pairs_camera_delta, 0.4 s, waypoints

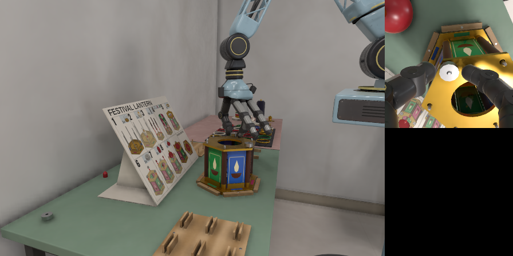R 147 8 872, 3 98 18, 52 13 -84, 32, tips 0 -29 176, 30 124 157, 0 27 178, -30 125 157. Camera 357, 0 -98 -21

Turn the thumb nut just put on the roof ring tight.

position x=+0 y=+2 z=+1 rotation rx=-1.8 ry=-7.1 rz=-2.4 thumb thumb_x=+0 thumb_y=+0 thumb_z=+1 index index_x=+0 index_y=+0 index_z=+0 middle middle_x=+0 middle_y=+0 middle_z=+0 ring ring_x=+0 ring_y=+0 ring_z=+0
